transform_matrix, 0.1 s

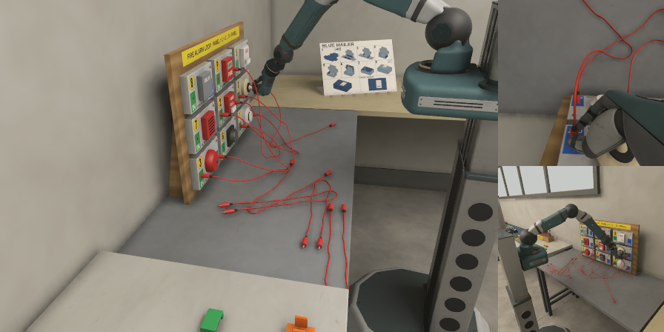R 742 -276 1004, 83 -50 -23, -9 30 -95, 1, tips 16 35 124, 17 58 125, 7 45 63. Base. Camera 155 1236 1442, 34 -83 -45, -93 -36 -4
matrix: -0.549 -0.085 0.831 0.742 -0.810 0.298 -0.505 -0.276 -0.204 -0.951 -0.232 1.004; gripper: 0.001; thumb: 0.016 0.035 0.124; index: 0.017 0.058 0.125; middle: 0.007 0.045 0.063
base: 0.000 0.000 0.000

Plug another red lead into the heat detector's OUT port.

matrix: -0.563 -0.106 0.819 0.744 -0.800 0.319 -0.509 -0.276 -0.207 -0.942 -0.264 1.005; gripper: 0.000; thumb: 0.016 0.047 0.120; index: 0.018 0.047 0.121
